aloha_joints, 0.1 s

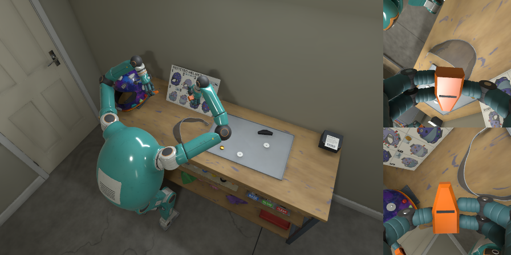R joints 110 62 -37 97 -71 99 8, 493 -103 1142, 12 45 -89, -46 -77 -45, 24, tips 0 -23 129, 12 19 130, -12 19 130. L joints 108 75 -38 108 -51 97 110, 397 135 1139, -10 -47 -88, 78 52 -36, 24, tips 0 22 129, 12 -19 130, -12 -19 130. Torso joints 403. Base. Camera -370 -744 2211, 49 37 -79, 56 -83 -5
[1.888, 1.310, -0.659, 1.878, -0.882, 1.700, 1.920, 0.19, 0.000, 0.022, 0.129, 0.012, -0.019, 0.130, -0.012, -0.019, 0.130, 1.917, 1.090, -0.642, 1.697, -1.245, 1.729, 0.132, 0.19, 0.000, -0.023, 0.129, 0.012, 0.019, 0.130, -0.012, 0.019, 0.130, 0.403, 0.000, 0.000, 0.000]

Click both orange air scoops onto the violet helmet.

[1.886, 1.312, -0.658, 1.877, -0.882, 1.700, 1.918, 0.08, 0.000, 0.009, 0.122, 0.012, -0.007, 0.125, -0.012, -0.007, 0.123, 1.918, 1.089, -0.643, 1.696, -1.246, 1.730, 0.133, 0.08, 0.000, -0.013, 0.126, 0.012, 0.011, 0.127, -0.012, 0.009, 0.126, 0.403, 0.001, 0.026, 0.030]
